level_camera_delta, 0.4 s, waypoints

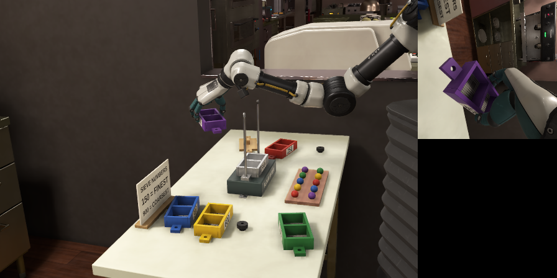R -17 405 1525, -4 84 54, -98 7 -18, 67, tips 15 7 124, 24 88 125, 6 88 125, -10 43 56, -22 41 51. Base. Camera 1375, -1 31 95, 100 5 0

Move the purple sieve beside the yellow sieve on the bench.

R498486482500497500485t502534495i499481499m499483497r500501500l500500500 B500500500
